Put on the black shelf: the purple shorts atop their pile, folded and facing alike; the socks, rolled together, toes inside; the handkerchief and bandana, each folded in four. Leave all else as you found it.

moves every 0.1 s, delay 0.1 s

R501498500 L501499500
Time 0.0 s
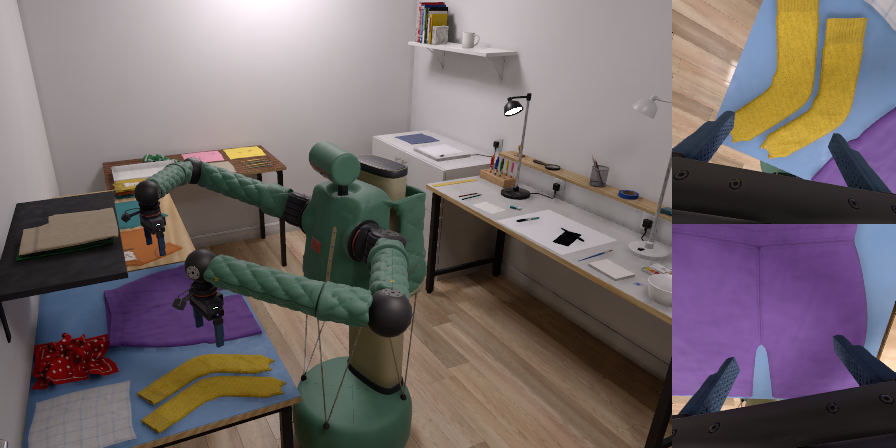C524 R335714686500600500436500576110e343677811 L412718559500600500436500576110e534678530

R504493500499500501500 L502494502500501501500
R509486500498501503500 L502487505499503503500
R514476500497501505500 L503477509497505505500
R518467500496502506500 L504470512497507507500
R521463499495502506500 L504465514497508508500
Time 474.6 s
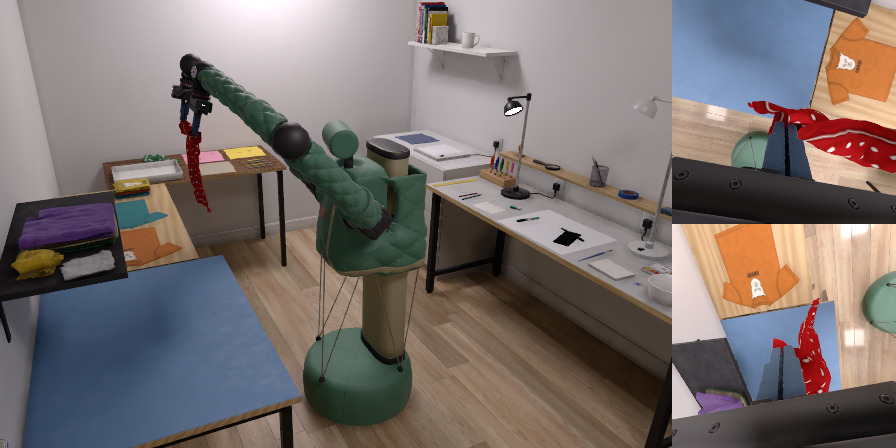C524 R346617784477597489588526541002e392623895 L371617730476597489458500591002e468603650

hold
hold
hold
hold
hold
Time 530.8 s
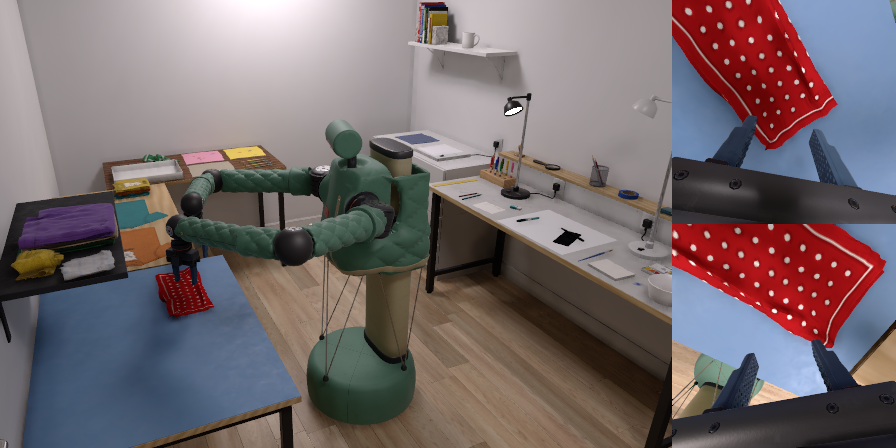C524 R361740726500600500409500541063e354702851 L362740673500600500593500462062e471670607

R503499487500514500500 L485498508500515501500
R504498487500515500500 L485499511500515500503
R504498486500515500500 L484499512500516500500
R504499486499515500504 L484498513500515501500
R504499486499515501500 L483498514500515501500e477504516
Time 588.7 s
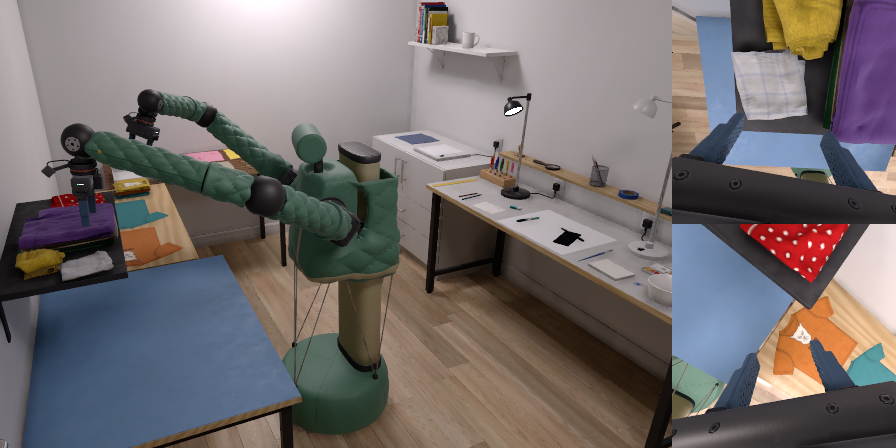C524 R309643741469594486408474528060e350627868 L331642590494600497476502597089e453629602

L539492518496507507500e541504482
L538496518496506507500e538507484
L538496519496506507500e538508485
L538496519496507507500e535510486
L540495520495507507500e535510487
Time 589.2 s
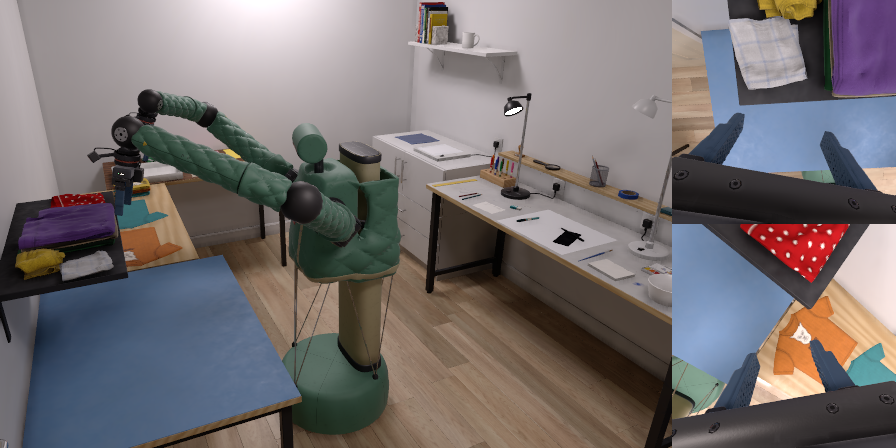C524 R309643741469594486408474528060e350628868 L351639600479597490487508599089e478630592

L540496521495506506500e534512488
L538497520496506506500e530512490
L531498517497505505500e524511492
L521498512498504503500e514508495
L511498508499502502500
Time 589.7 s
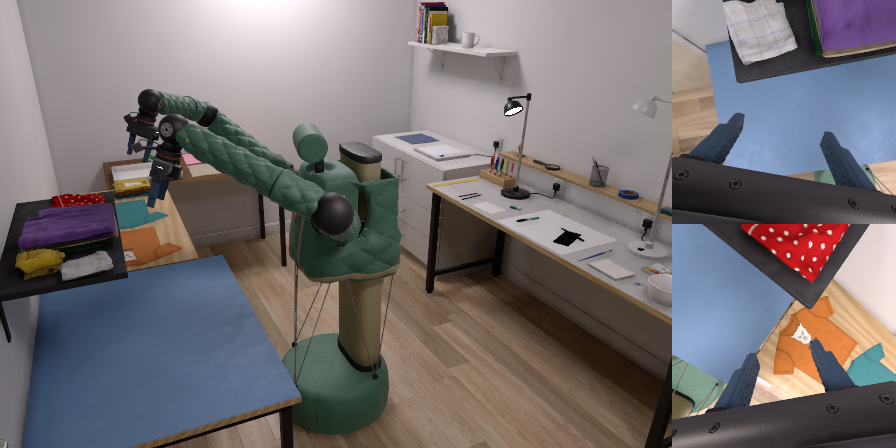C524 R309643741469594486408474528060e350628868 L370638609467593485497515599089e499636586

hold
hold
hold
hold
hold
L501498502
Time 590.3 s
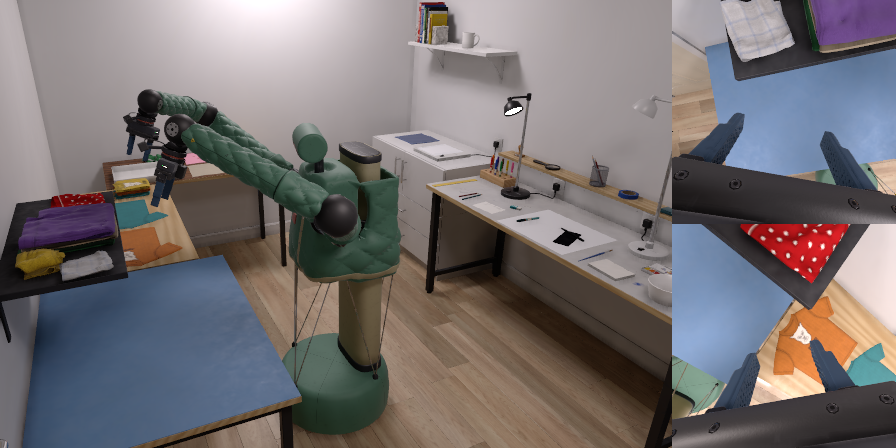C524 R309643740469594486408474528060e350628867 L372638610466593485497515599089e502637585

L500498503
hold
hold
L501498502
hold
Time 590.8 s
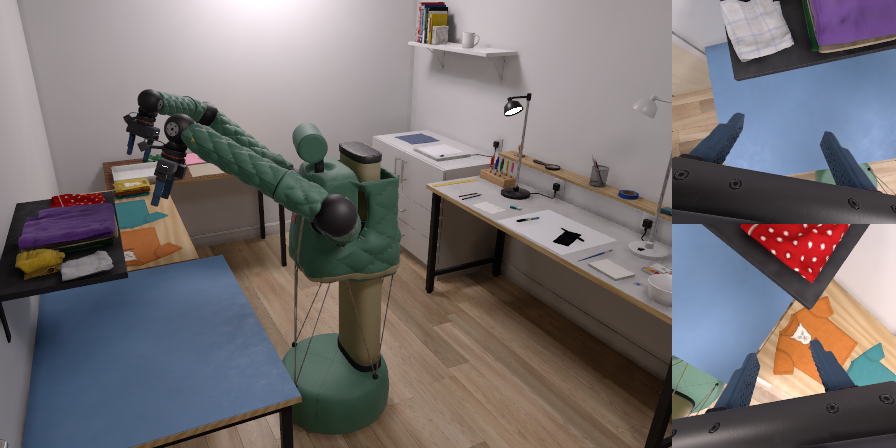C524 R309643741469594486408474528060e350628867 L372638610466593485497515599089e502637585

hold
hold
hold
hold
hold
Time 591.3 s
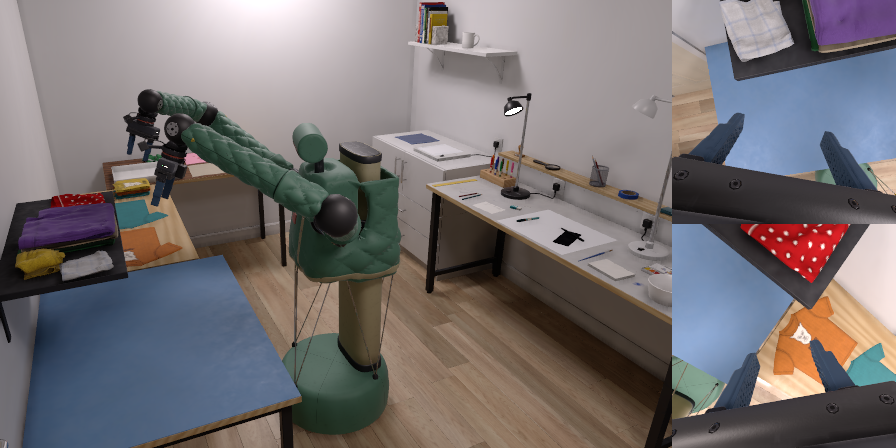C524 R309643741469594486408474528060e350628867 L372638610466593485498515599089e502637585

hold
hold
hold
hold
hold
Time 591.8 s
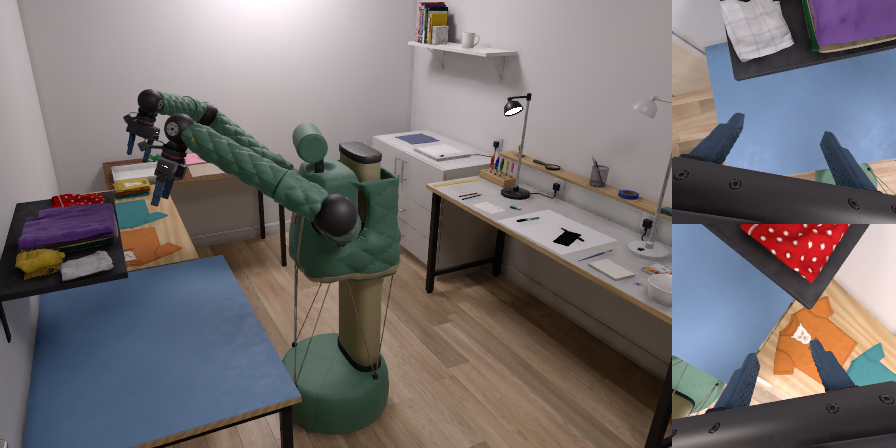C524 R309643741469594486408474528060e350628867 L372638610466593485498515599089e502637585

done
